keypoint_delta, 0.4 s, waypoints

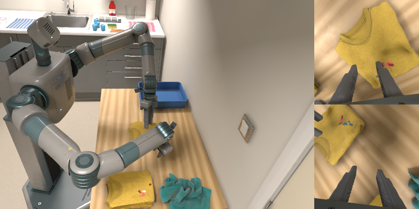R 68 905 793, -6 92 40, 67 33 -66, 47. L 25 910 996, 3 98 -21, 42 18 89, 44. Base. Camera 1798, 5 61 79, 100 -8 0

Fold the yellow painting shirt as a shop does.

R464513471526485527469502501 L457518425470500508524502505
